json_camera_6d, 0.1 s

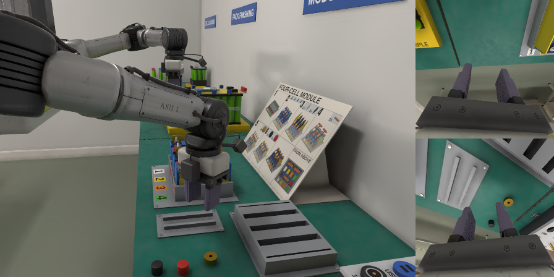R -11 122 614, -2 95 32, 77 22 -60, 40. L -119 -184 1095, -2 95 32, -6 32 -95, 46. Base. Camera 1164, 2 -95 -32
{"right": {"position": [-0.011, 0.122, 0.614], "rotation": [0.642, -0.231, 0.731, 0.767, 0.222, -0.602], "gripper": 0.040}, "left": {"position": [-0.119, -0.184, 1.095], "rotation": [0.998, 0.034, -0.048, -0.056, 0.315, -0.947], "gripper": 0.046}, "base": [0.000, 0.000, 0.000]}

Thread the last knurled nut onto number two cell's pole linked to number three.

{"right": {"position": [0.001, 0.152, 0.579], "rotation": [0.349, -0.287, 0.892, 0.937, 0.126, -0.326], "gripper": 0.040}, "left": {"position": [-0.119, -0.184, 1.095], "rotation": [0.998, 0.034, -0.048, -0.056, 0.316, -0.947], "gripper": 0.046}, "base": [0.000, 0.000, 0.000]}
